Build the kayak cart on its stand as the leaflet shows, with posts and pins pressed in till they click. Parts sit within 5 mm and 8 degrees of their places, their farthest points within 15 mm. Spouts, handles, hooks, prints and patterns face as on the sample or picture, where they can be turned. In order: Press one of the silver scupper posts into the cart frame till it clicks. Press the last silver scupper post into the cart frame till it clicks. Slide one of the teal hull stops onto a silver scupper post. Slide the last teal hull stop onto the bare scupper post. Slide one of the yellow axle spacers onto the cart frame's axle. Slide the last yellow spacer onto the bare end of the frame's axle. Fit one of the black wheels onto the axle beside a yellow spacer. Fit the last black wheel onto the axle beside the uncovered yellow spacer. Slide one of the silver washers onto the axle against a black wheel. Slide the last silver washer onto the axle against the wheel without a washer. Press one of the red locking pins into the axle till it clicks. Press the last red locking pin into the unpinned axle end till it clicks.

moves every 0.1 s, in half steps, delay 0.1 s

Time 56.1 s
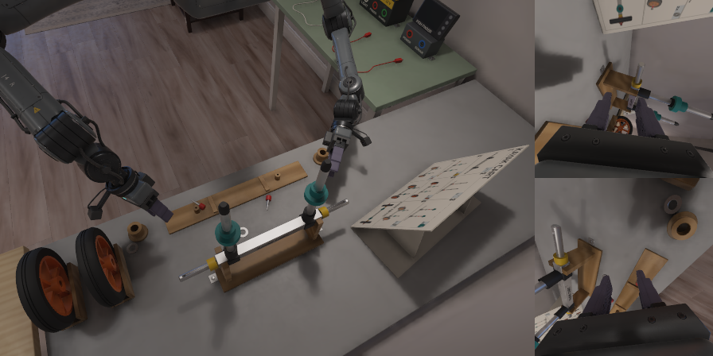C558 R442690336540591490422540548044e361598386 L557696376473527408500404472044e570661514

B502536503
B501520502
hold
hold
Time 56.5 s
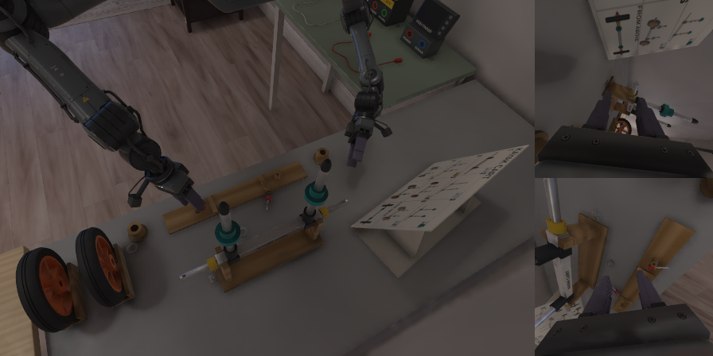C558 R459690343540591490421540547044e377598393 L574696385474527407500404472044e584661522

hold
hold
hold
hold
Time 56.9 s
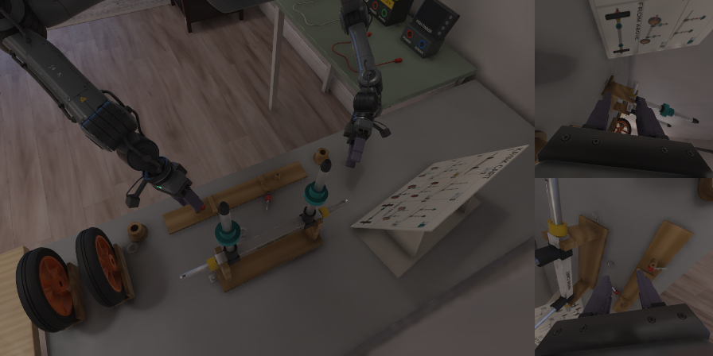C558 R458690343540591490421540547044e376598393 L572696384474527407500404472044e584661522

hold
R491498497496496500526 L516500508
R479494492490490503500 L534500519
R462490488483484505500 L552500532
